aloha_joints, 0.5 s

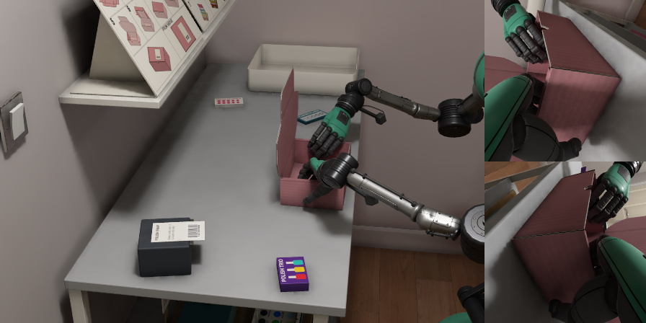R joints 23 41 1 111 76 -67 -79, 562 -247 832, 61 4 -79, 12 98 14, 24, tips 15 27 125, 21 66 125, 4 66 125, -13 67 122, -27 69 109. L joints 72 29 -59 83 96 -54 -86, 617 -21 834, 50 -32 -80, 36 92 -15, 24, tips 15 -27 125, 21 -66 125, 4 -67 125, -13 -67 122, -27 -69 109. Torso joints 161. Base. Camera 809 1493 1706, -2 -89 -45, -100 3 -2
[1.263, 0.507, -1.026, 1.441, 1.671, -0.937, -1.509, 0.25, 0.015, -0.027, 0.125, 0.021, -0.066, 0.125, 0.004, -0.067, 0.125, -0.013, -0.067, 0.122, -0.027, -0.069, 0.109, 0.401, 0.719, 0.023, 1.935, 1.334, -1.171, -1.371, 0.25, 0.015, 0.027, 0.125, 0.021, 0.066, 0.125, 0.004, 0.066, 0.125, -0.013, 0.067, 0.122, -0.027, 0.069, 0.109, 0.161, 0.000, 0.000, 0.000]

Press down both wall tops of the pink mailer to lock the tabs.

[1.335, 0.495, -1.104, 1.455, 1.513, -0.956, -1.447, 0.39, 0.015, -0.020, 0.125, 0.021, -0.073, 0.125, 0.004, -0.073, 0.125, -0.012, -0.074, 0.122, -0.027, -0.076, 0.109, 0.401, 0.718, 0.022, 1.933, 1.334, -1.170, -1.372, 0.25, 0.016, 0.028, 0.124, 0.020, 0.066, 0.125, 0.004, 0.066, 0.125, -0.013, 0.067, 0.122, -0.028, 0.070, 0.109, 0.161, 0.000, 0.000, 0.000]
